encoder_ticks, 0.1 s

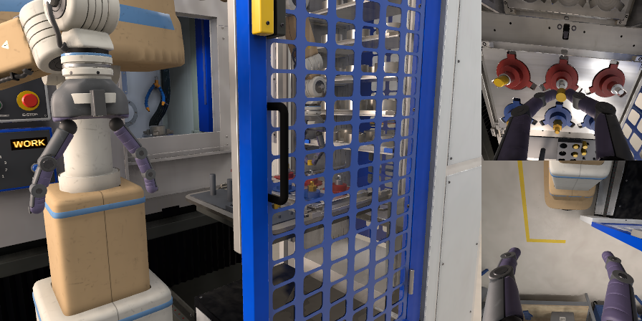R joints 21 -6 -43 94 24 -115 -69, 339 -64 184, 0 0 -100, 0 100 0, 126, tips 0 -74 146, 0 74 147. L joints -33 93 -60 74 3 18 -80, 20 685 96, 0 0 -100, 99 13 0, 10, tips 0 13 145, 0 -14 146. Torso joints 736. Base. Camera 833 -186 304, -80 58 -17, 59 81 -2
2288,1975,1557,3113,2320,736,1260,126,0,-74,146,0,74,147,1676,3101,1362,2892,2083,2252,1137,10,0,13,145,0,-14,146,736,0,0,2048

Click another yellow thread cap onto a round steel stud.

2288,1975,1556,3113,2320,736,1261,126,0,-74,146,0,74,147,1677,3101,1363,2896,2082,2246,1137,0,0,-15,129,0,28,117,736,0,0,2048
